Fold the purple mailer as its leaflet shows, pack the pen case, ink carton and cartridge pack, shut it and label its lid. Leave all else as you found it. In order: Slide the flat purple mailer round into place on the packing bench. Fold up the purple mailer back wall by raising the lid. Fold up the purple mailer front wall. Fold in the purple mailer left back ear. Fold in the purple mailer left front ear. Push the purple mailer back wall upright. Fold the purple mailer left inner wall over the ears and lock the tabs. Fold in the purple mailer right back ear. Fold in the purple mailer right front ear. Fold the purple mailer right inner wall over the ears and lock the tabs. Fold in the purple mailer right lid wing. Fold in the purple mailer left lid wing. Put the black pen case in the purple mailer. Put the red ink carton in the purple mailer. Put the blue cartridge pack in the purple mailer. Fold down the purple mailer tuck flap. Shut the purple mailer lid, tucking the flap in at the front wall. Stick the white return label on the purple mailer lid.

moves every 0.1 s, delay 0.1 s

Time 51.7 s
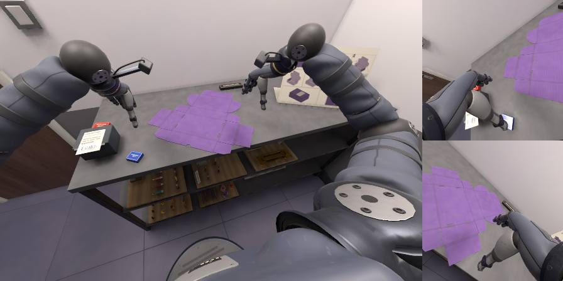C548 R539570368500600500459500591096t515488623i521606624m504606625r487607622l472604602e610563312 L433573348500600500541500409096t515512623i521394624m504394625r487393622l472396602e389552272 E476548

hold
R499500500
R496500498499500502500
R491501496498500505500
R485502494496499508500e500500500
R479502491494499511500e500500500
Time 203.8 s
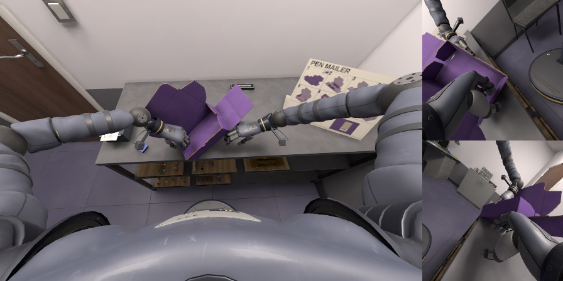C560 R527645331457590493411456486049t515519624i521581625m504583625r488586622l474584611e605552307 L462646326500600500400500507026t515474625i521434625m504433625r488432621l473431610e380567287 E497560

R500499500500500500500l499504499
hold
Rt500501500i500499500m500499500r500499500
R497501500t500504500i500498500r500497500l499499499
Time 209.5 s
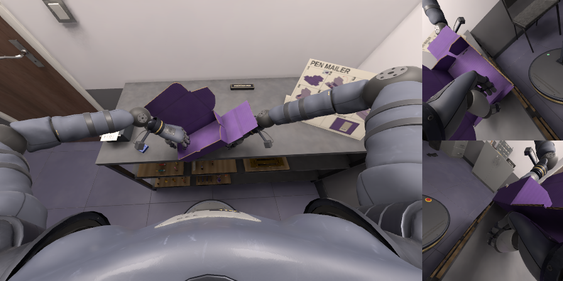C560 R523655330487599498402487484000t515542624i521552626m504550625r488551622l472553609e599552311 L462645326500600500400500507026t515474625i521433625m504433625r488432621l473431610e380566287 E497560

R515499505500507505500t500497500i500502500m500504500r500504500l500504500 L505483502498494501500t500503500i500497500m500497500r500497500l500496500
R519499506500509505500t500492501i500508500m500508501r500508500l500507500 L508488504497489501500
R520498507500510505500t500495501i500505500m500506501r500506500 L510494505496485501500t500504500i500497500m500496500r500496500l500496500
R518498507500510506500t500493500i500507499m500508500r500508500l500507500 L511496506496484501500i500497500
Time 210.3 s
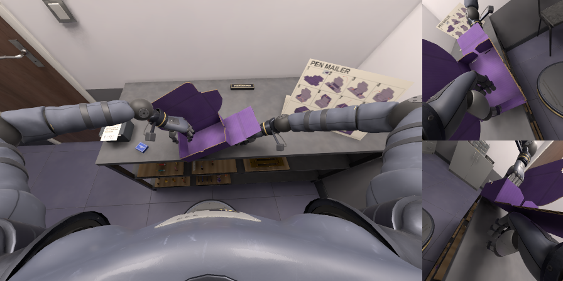C560 R536654335472596503404472507014t515533624i521561625m504561625r488562622l473564609e615559297 L469636329499600491404497473039t515480625i521426625m504426625r488425621l473424610e381561290 E497560

R515499501500512503500t500497500i500503500m500503500r500503500l500503500 L502499501
R513498500501513502500t500495500i500505500m500505500r500505500l500505500
R513498498501513502500m500503500l500503500
R513499497501513502500t500494500i500506500m500505500r500506500l500505500
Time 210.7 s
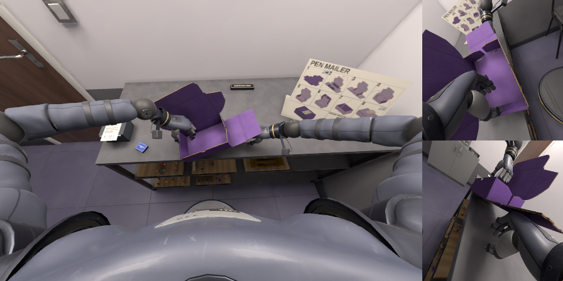C560 R542653336469595509409468524025t515527624i521567625m504567625r488567622l473570609e622562288 L470635330499599488406495465041t515482625i521425625m504425625r488425621l473423610e382561292 E497560

R513500497501514502500t500496500i500503500m500503500r500503500
R513499496501514502500t500494500i500505500m500506500r500505500l500505500
R512499496501513502500t500497500m500503500
R510500496501513502500t500494500i500505500m500505500r500506500l500505500
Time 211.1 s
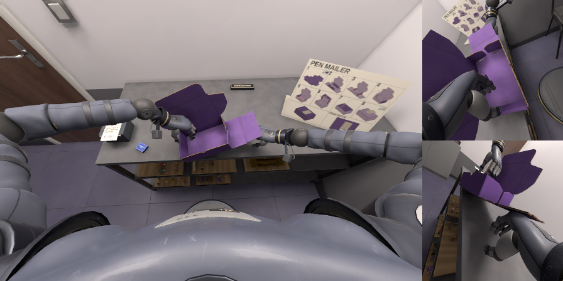C560 R548653335469593517416465542036t515521624i521572625m504572625r488573622l473575609e627565277 L470635330499599489406495465042t515482625i521425625m504425625r488425621l473423610e382561292 E497560

R509500495501513502500t500497500r500503500
R508500495501512501500t500494500i500505500m500506500r500505500l500505500
R506500496501510501500m500504500
R503500496501509501500t500494500i500505500m500505500r500505500l500505500
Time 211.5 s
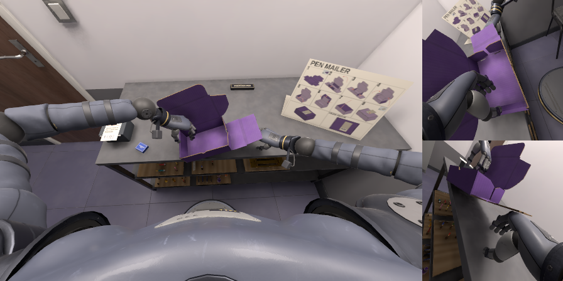C560 R552653333470593524427462557047t515516624i521578625m504578626r487578622l473581609e631570265 L470635330499599489406495465042t515482625i521425625m504425625r488425621l473423610e382561292 E497560

R503501496501509501500
R503501495501510501500t500499500m500501500l500501500
R503501495501511501500t500497500i500504500m500504500r500504500l500503500
R504501494501512501500t500498500i500502500m500502500r500502500l500502500
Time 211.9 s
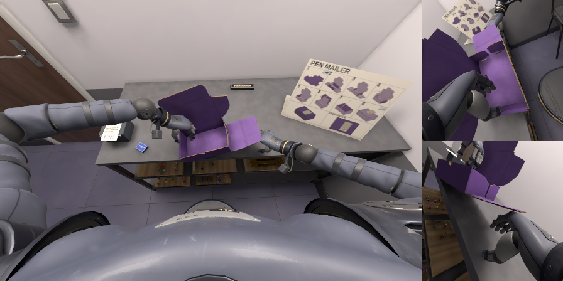C560 R554653331472592528436460566057t515511624i521583625m504583625r487583622l473585609e631578253 L470635330499599488406495465042t515482625i521425625m504425625r488425621l473423610e382561292 E497560

R504501494502512501500t500494500i500505500m500506500r500505500l500503500
R503502495502512501500t500498500i499502500m500502500r500502500
R502503495502512501500t500494500i499506500m500505500r500506500l500505498
R501504495503511501500t500498500i500502500m500502500r500502500l500502499
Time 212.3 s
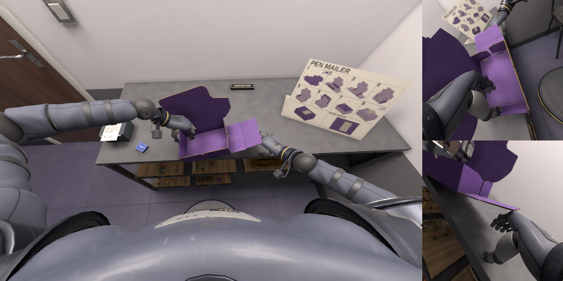C560 R555653329476591535449458575066t515507624i521587625m504587626r487588622l473589609e626590237 L470635330499599489406495465042t515482625i521425625m504425625r488425621l473423610e382561292 E497560

R500504494504510501500t500494500i500505500m500506500r500505500l500505498
R500505495505510502500t500497500i500502500m500503500r500502500l500503499
R499506495506509502500t500494500i500505500m500505500r500506500l499505498
R498507495506509502500t500497500i500503500m500502500r500503500l499502499
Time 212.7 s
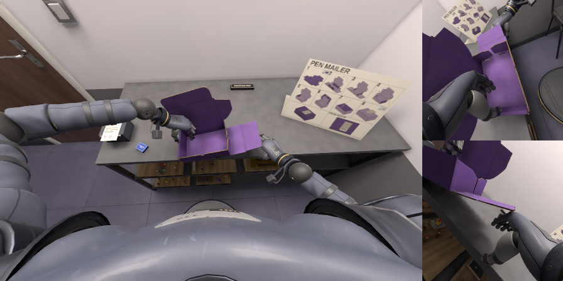C560 R556655327480588543463453580076t515502624i521592626m504592626r487592622l473594607e614601222 L470635330499599489406495465042t515482625i521425625m504425625r488425621l473423610e382561292 E497560

R497507495505509502500t501495500i500505500m500505500r500505500l500504498
R498506496505509502500l500502499
R498504498504506502500t500498500l500501500
R499502499
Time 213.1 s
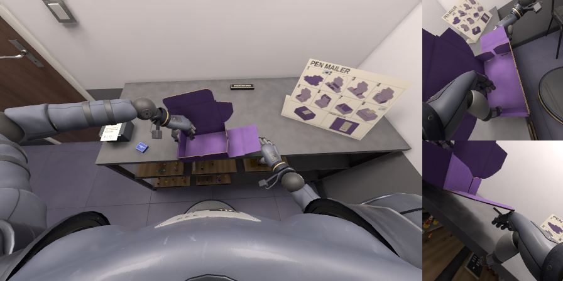C560 R555658325484584553475445580086t515496624i521597626m504597626r487598622l472598605e598610209 L470635330499599489406495465042t515482625i521425625m504425625r488425621l473423610e382561292 E497560

R500500500500500500500l500501500
hold
hold
hold
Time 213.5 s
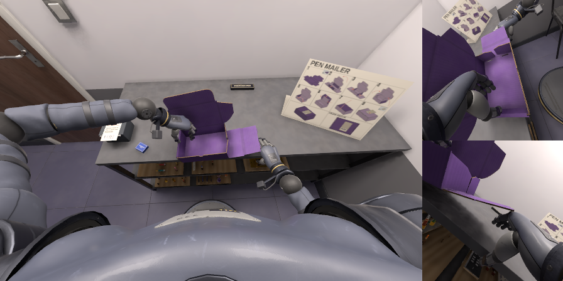C560 R555658325485583554477444580087t515496624i521598626m504598626r487598622l472598606e595611208 L470635330499599489406495465042t515482625i521425625m504425625r488425621l473423610e382561292 E497560

hold
L500499499
L500499499
hold
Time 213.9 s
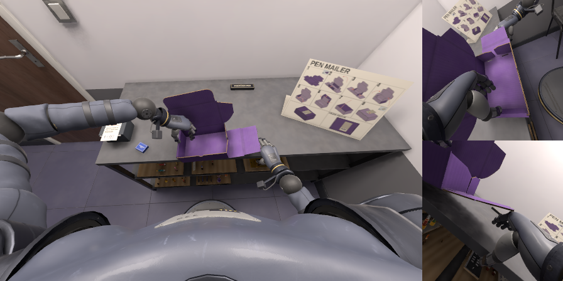C560 R555658325485583554477444580087t515496624i521598626m504598626r487598622l472598606e595611208 L470635330499599489406495465042t515482625i521425625m504425625r488425621l473423610e382561292 E497560

hold
L515512498496499502500t500504500i500495500m500496500r500495500l500495500e515503515
R499500499t500499500i500501500m500501500r500501500 L529525496491498503500i500496500r500496500l500496500e529511526
R496501495500503500500 L528535498492499503500t501504500i500495500m500495500r500495500l500496500e529518522
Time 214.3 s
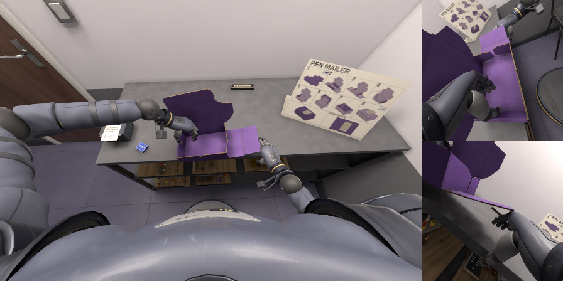C560 R556658325485583554477444580088t515496624i521598626m504598626r487598622l472598606e596611208 L475638329497599484407492465046t514484625i521423625m504423625r488422621l473420610e385561294 E497560

R491501489500505500500t500499500i500501500m500501500r500502500l500502499 L517538500496499501500e522522512
R487501485501505500500 L506532500499500500500m500499500e513517505
R487501485501505500500t500499500i500501500m500501500 L499522500500500500500t500501500
R488502485501506500500 L499514501
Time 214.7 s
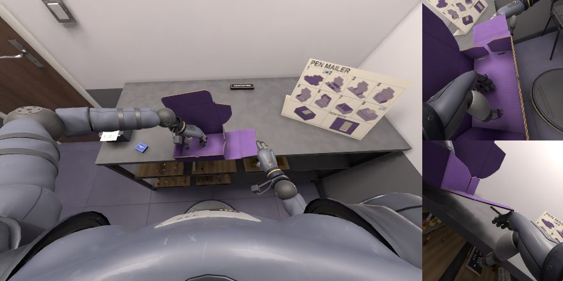C560 R551659320488582555482443580090t515494624i521599625m504599626r487600622l472600605e586613202 L481652329496597478407488464052t515486625i521420625m504420625r488419621l473417610e395569301 E497560

R490503486501506500500t500499500i500501500m500502500r500501499 L500510501
R492504487501505500500 L500509501
R493504488502505500500t500499500i500501500r500502500l500501499 L500509501m499498501
R494505488502506500500i500501500 L500508500m499497501
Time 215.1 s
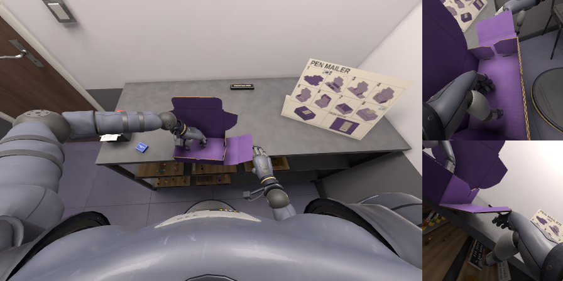C560 R547660315492581558489442581093t515493624i521600625m504601626r487601621l472600605e570613193 L480657329496597478407488464051t515487625i521419625m505422625r488419621l473417610e396572301 E497560

R495506488502506500500t500499500i500502500m500501500l499502499 L500508500
R495506488503505500500 L500509500m500496501
R496506488502505500500 L499509500
R497504493501503500500l500502499 L499509500m499493502r499499501
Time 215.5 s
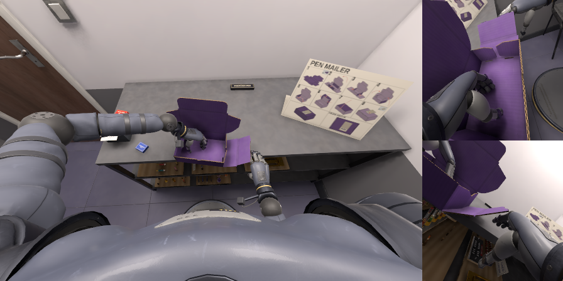C560 R545662310497579561496439579096t515492624i521603625m504601626r487602622l472600605e556611188 L481659330496598479407489464050t515487625i521419625m504424624r488421621l473417610e397574301 E497560

Lm499492502r499498501
R500501502 Lm499491502
Lm499490503r499497502
Lm499489503r498496502
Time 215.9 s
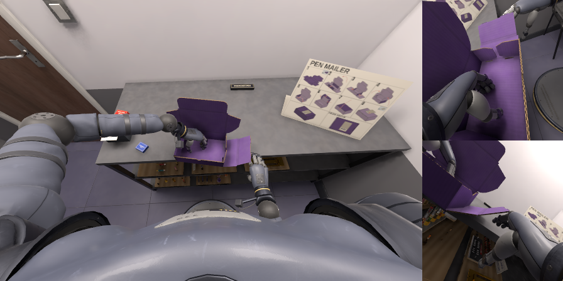C560 R545663308498579562497438578095t515492624i521603625m504602626r487602622l472602604e551609187 L481659330497598480407490464050t515487625i521419625m504424624r488422621l473417610e397574301 E497560

L497508499m499488503r498495502
R500500503 Lm499488503
R500501504i500499500 Lm499487503r498495502
Lr498495501
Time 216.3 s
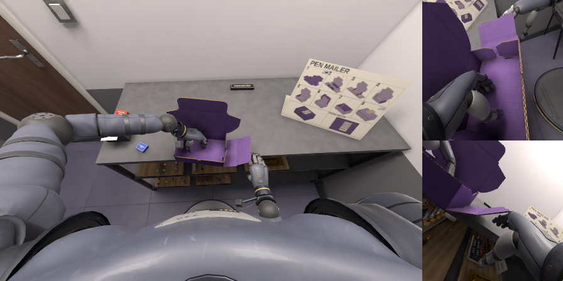C560 R545663309498578562497438578095t515492624i521602625m504602626r487602622l472602604e551610188 L481659330497598480407490464051t515487625i521419625m504423624r488421621l473417610e396574301 E497560

Lm499486503r498494501
hold
Ri500501500 Lm500486503
Lm500485503r498494501
Re504500499
Lm499484503
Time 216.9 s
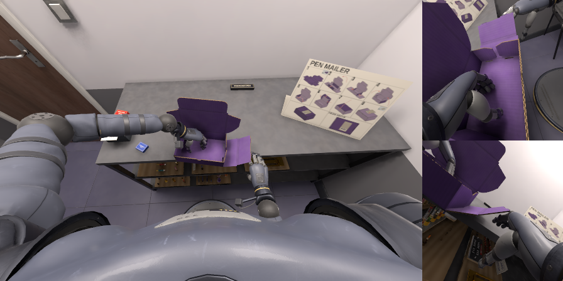C560 R545663309498578562497438578095t515492624i521603625m504602626r487602622l472602604e551610188 L481659330497598481407490464051t515487625i521419625m504422625r487419621l473417610e396574301 E497560

Re506500500
hold
Re506500500 Lm499483502
Lr500497501
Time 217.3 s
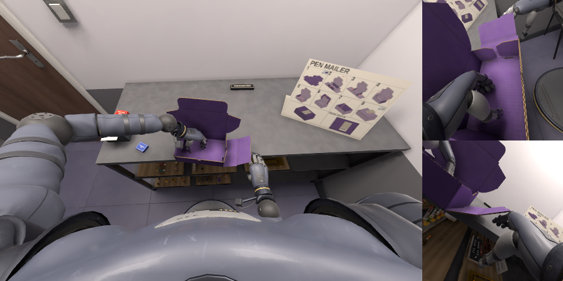C560 R545663309498579562497438579095t515492624i521602625m504602626r487602622l472602604e554610188 L481659330497598481407490464051t515487625i521419625m504421625r487418622l473417610e396574301 E497560

Re506501500 Lm499483502
Re507501500
Re507500500 Lr500497501
Re507500500
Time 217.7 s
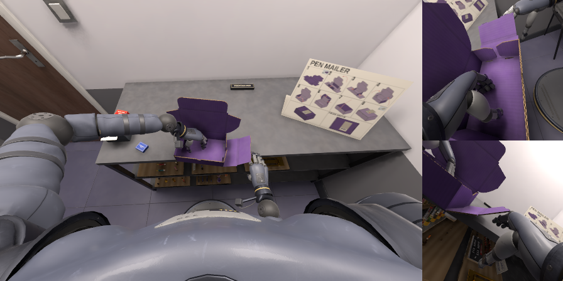C560 R545663309498579562497438578095t515492624i521602625m504602626r487602622l472602604e557610188 L481658330497598481407490464053t515487625i521419625m504418625r487418622l473417610e396574301 E497560

Re509500501 L499510499m498488503r500497501
Re511500501 Lm498490503
Re513500502 Lm498492503
Re517500503 Lm498494503r500499500
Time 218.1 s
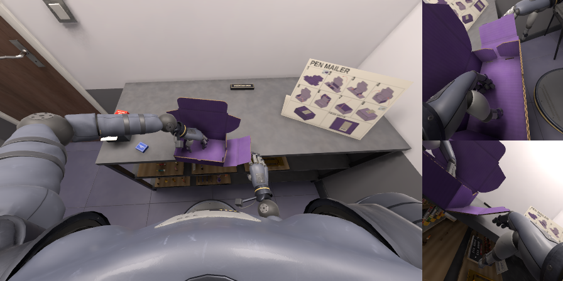C560 R545663309498579562497438578095t515492624i521602625m504602626r487602622l472602604e561610189 L481658330498598481407491464056t515487625i521419625m504413625r487417623l473417610e396574301 E497560

Re522500505 Lm498496503
Ri500500499e528500507 Lm498497503r500500499
R499500502e535500511 Lm498498503r500502499
Re540499516 Lm498498503
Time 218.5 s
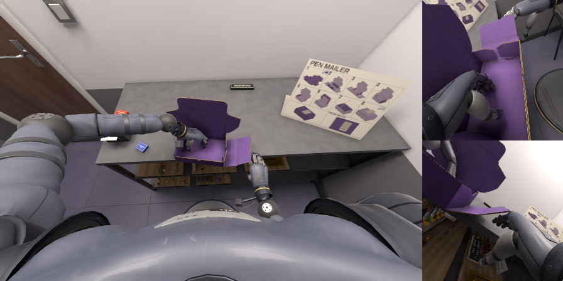C560 R545663309498579562497438579095t515492624i521601626m503602626r487602622l472602604e571610191 L482658330498598481407491464055t515487625i521419625m504414626r487417622l473417610e396574301 E497560

R496498495499502500500e526497509 Lm499499503
R488494485499506500500e498495492 Lm499500502
R482490479498508500500i500500501e478493481 Lm499500502
R480487480498508500500e476492480
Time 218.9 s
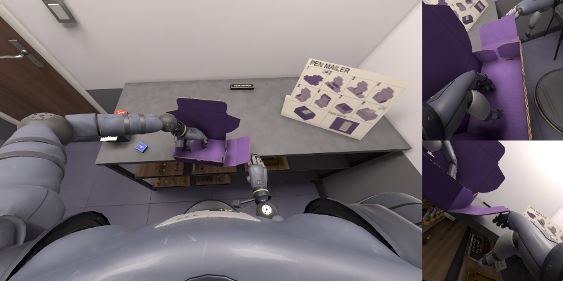C560 R542662306500579561501439579095t515492624i521602625m503602626r487602622l472602604e580609193 L481658330498598481407491464054t515487625i521419625m504417626r487418622l473417610e395574300 E497560

R483482488496504500500t500502501i500496501r500498500l500498501e489494489 Lm499501502
R488476499492499500500t500511502i500491501m501498500e504498499
R491471506490495500500t501521503i500488501m501495500r500496500l500497502e512501507 Lm499503502
R490468509490493500500t501532502i500485501m500492500 Lm499504501
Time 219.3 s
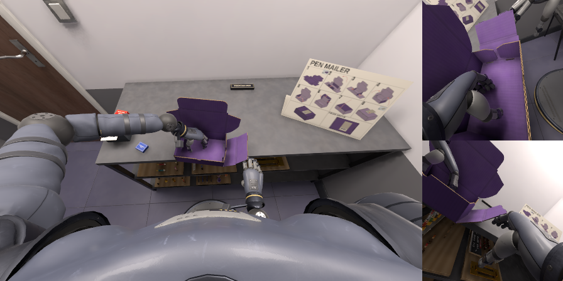C560 R536654300504583555506444583089t515495625i520596626m504601626r487601622l472600605e576606188 L482658331499598481407492464055t515487625i521419625m504415626r487418622l473417610e396574301 E497560

R489472511490491499500t501524500m500493500r500496500l500497501 Lm499504501
R489482512491487499500t501522496i500489499m500492500 Lm499505501
R491489513492484499500t501509496i500494498m500491499r500497500l499499500
R492492514492482498500t499482498i501504498m500492500r500488500l499492502 Lm499506501
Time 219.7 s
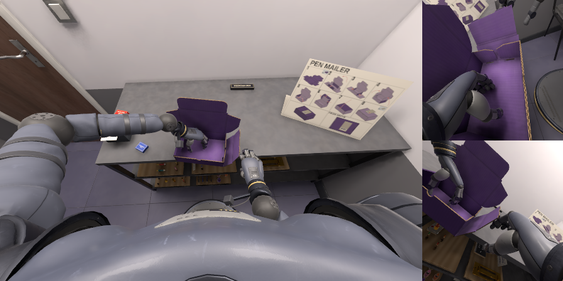C560 R532643304498590543494456590044t516527626i520580627m504592626r487597622l473594607e586610199 L482658330499598481407492464054t515487625i521419625m504416626r487418622l473417610e396574301 E497560

R492493513493484498500t499482500i501503499m500491500r500484500l498492502 Lm499507501
R493495510495489499500t499478500i501511499m500502500r500496500l500501500
R494496507496492500500t500484500i501515499m500509500r500507500l500510497e520497532 Lm499507501
R491495506497492500500i501516499e530490548 Lm499507501
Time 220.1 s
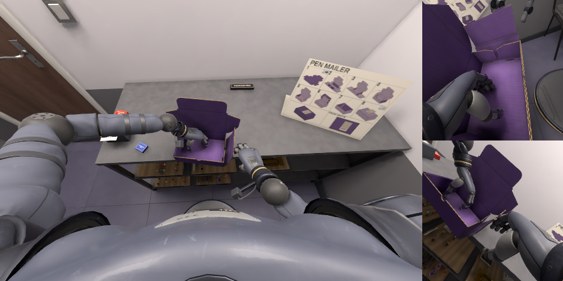C560 R528640308491594534473465590055t515513625i521582625m504583625r487584622l473584611e600612218 L482658330498598481407491464054t515487625i521419625m504417625r487418622l473417610e396574300 E497560

R492495507497492500500t500498500i501508499m500501500r500501500l500502499e543475573
R492497507498492501500t500499500i500505500m500501500r500501500l499501500e540466579
R493499506499493501500i500502500m499500500e528464569 Lm500503501
R499501504498495499500t500499500i500501500m500501500r500501500l499503499e521462558
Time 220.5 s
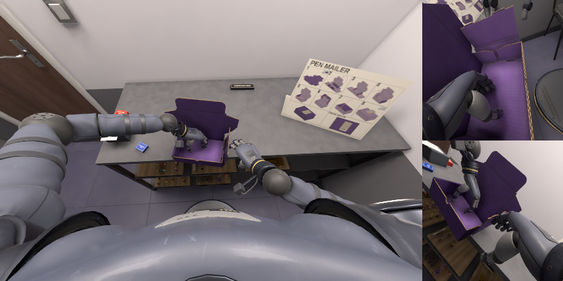C560 R525638310487595529462468587075t515503625i522596624m504590625r487591622l473590609e616603245 L482659330498598480407491464051t515487625i521419625m503422625r487419622l473417610e396574300 E497560

R502501504498496499500i500499500e515461551 Lm500501502
R497500504499494500500i500498501e508464548 Lm500500502
R496500504499494500500i500497501e503465545
R501500506498495498500t500499500r500499500e502461542 Lm500499502
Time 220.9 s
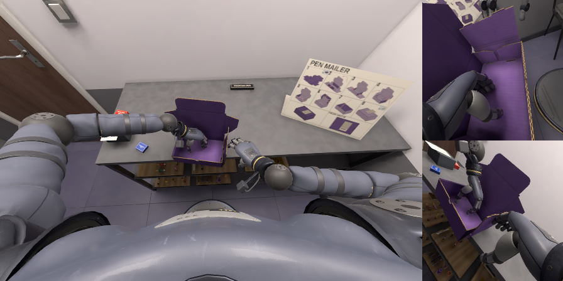C560 R525638311486595527455470584076t515502625i521595625m504591625r487592622l472592608e622587268 L482659330498598481407491464051t515487625i521419625m504422625r487419621l473418610e396574301 E497560

R502501507498493498500t500506500i500495500m500498500e497459539
R500501507499491499500t501517500i500491501m500495500e496462532 Lm500498502
R498501507499490499500t501528498i500486500m500492499e495467526
R497501507499489499500t500495500i500501500m500501500r500499500l500499500e493469523 Lm500497502
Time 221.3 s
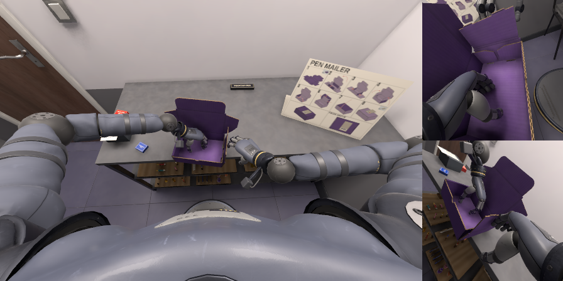C560 R525638313484596524447471580065t515509625i521588626m504589625r487591622l472592608e622571284 L482659330498598481407491464051t515487625i521419625m504422625r487419621l473418610e396574301 E497560

R496502509498486498500t499486500i501507499e493468521
R495502512498483498500t499487500i501506499m500501500r500496500l500497501e491469519
R495502513498481499500t500495499i501505499m500501500r500499500l499502500e491470517 Lm499497502
R496501511498484499500l499503499 Lm499496502r500501500
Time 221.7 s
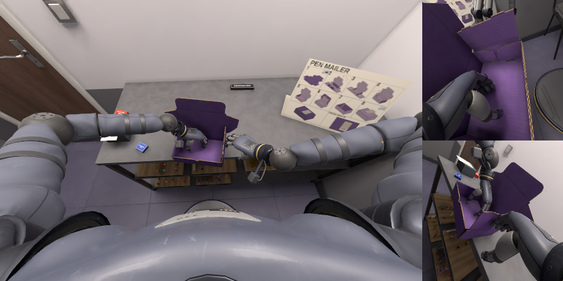C560 R524639317482597519431474567066t515507625i521587625m504589625r487589622l473588609e619557293 L481659330498598481407491464052t515487625i521419625m504421625r488418621l473418610e396574301 E497560

R497500507499491499500i500504500m500501500
R498500503t500499500i500505500
Lm500495503
hold
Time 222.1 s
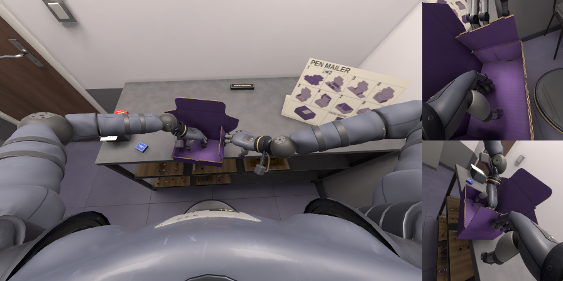C560 R523638319480597514421476556068t515505624i521588625m504589625r487589622l472591609e617551296 L481658330498598481407491464052t515487625i521419625m504421625r487419621l473418610e396574301 E497560

R498501502500498501500t500501500m500499500r500499500l500499500
R496503504501492503500 Lm499494503
R495506506502486505500i500502500 Lr500501501
R495507506502483506500t500501500m500499500
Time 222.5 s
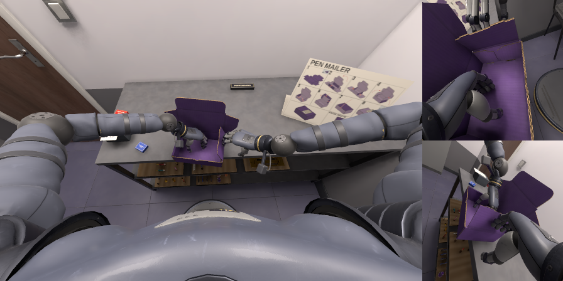C560 R522639320476596514417473549067t515506624i520587625m504588625r487588622l472590609e618552295 L481658330498598481407491464052t515487625i521419625m504421625r488419621l473418610e396574301 E497560

R495507506502482507500t500501500i501501500m500499500r500499500l500499501 Lm499493503
R494508506502482506500m500499500
R495509506502483505500t500502500i502501500m500498500r500498500e503539482
R495510506501483505500e499540484 Lm499492503r500501500
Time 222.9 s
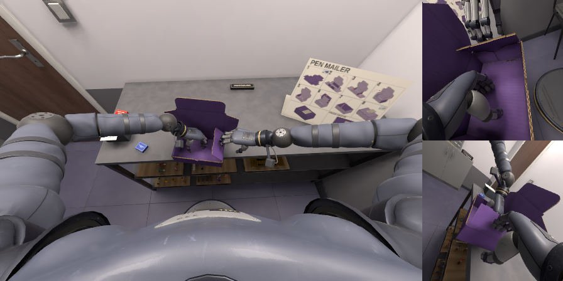C560 R520641323464593509411463525065t515506624i520585625m504587625r487588622l472589609e621562289 L481658330498598481407491464052t515487625i521419625m504421625r487419622l473418610e396574301 E497560

R495510506501484505500i501500500m500499500r500497500l500498500e493533493
R492508506501487505500t500507500i500495500m500499500l500498500 Lm499492502
R490507505501491503500t500516499i500490500m500497500r500496500l500496500
R487507503t501527496i500484499m500495500 Lm500491503
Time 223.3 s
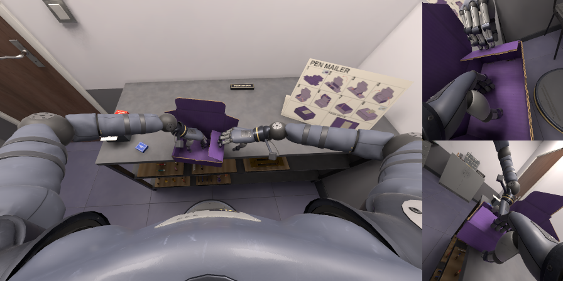C560 R518644325456590502410456505056t515511624i521583625m504582624r487585622l473587609e619575286 L481659330498598481407491464052t515487625i521419625m504421625r487419622l473418610e396574301 E497560

R486507502500499498500t501524495i500485498m500494500r500495500l500496500
R487508502500500495500t500491501i500503500m500498501 Lr500501500
R488508502500500492500t499484503i501506501m500498501r500496500l500496500
R488508502499500488500t499484503i501508502 Lm499491503
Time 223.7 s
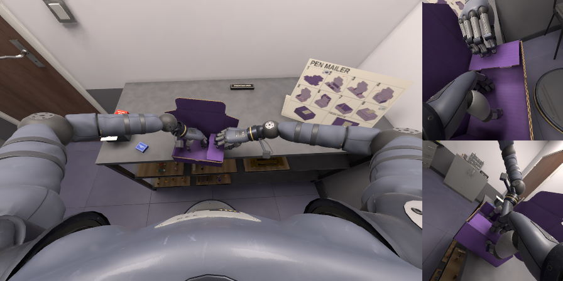C560 R513646325460592502408460503036t516525623i521574625m504578625r487580622l473582610e615577290 L481659330498598481407491464052t515487625i521419625m504420625r488419622l473418610e396574301 E497560

R489509502499500486500t500497501i500500501m500497500r500497500l500496500
R493509502500500487500t500501500i500498500
R497510502500501489500t500504500i500495499m500501500r500496500l500497500 Lm499490503
R500511501500501491500t500508499i500496499m500499500r500495500l500495500
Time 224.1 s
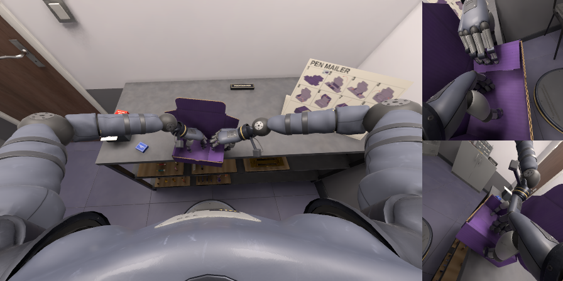C560 R510650326477597501403477503044t515517624i521576626m504576625r487576622l473578609e607566303 L481659330498598481407491464052t515487625i521419625m504420625r488420622l473418610e397574301 E497560

R501513500500500493500
R502513500499499493500t500507499i500497500m500497500r500496500 Lr500499500
R502513500499500494500i500496500l500498500
R501511501500500494500i500495500m500498500r500498500l500498500
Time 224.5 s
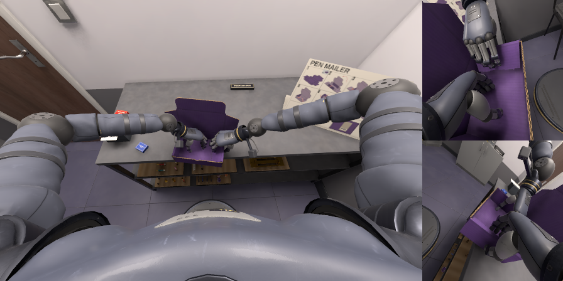C560 R511654325488599501401488503036t515523624i521574625m504574625r487571622l473573609e599558311 L481659330498598481407491464052t515487625i521419625m504420625r488420622l473418610e396574301 E497560

R502508501500500495500i500495500m500498500r500498500l500497500
R503504501t500503500i500495500m500498500r500498500
R503502501500500501500t500506499m500497499r500498500l500498500
R503500501500500502500t501507499i500495499m500497500r500498500l500498500
